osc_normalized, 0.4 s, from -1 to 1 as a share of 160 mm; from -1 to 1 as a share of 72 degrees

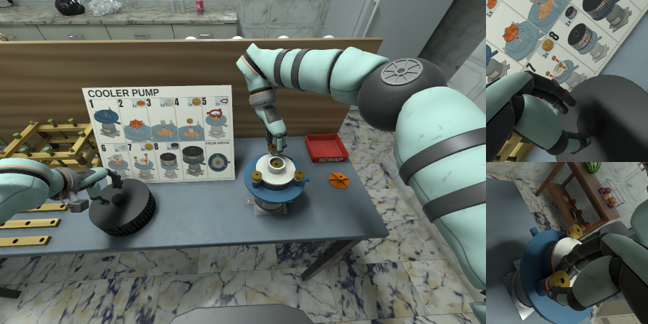R 521 -99 179, 0 1 -100, -93 -38 -1, 16, tips 13 25 104, 21 54 105, 5 54 105. L 440 331 102, 0 0 -100, -99 17 0, 36, tips 13 -15 104, 20 -63 105, 5 -63 105. Base. Head -2 41. Camera 150 -2 551, 65 -3 -76, -4 -100 1

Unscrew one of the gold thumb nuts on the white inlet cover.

[-0.002, -0.005, 0.002, 0.001, -0.001, 0.659, 0.98, 0.005, 0.046, -0.026, -0.001, -0.025, -0.006, -0.002, -0.029, -0.018, 0.000, 0.000, 0.000, 0.000, 0.000, 0.000, 0.11, 0.000, 0.000, 0.000, 0.000, 0.000, 0.000, 0.000, 0.000, 0.000, 0.000, 0.000, 0.000, 0.000, 0.000]
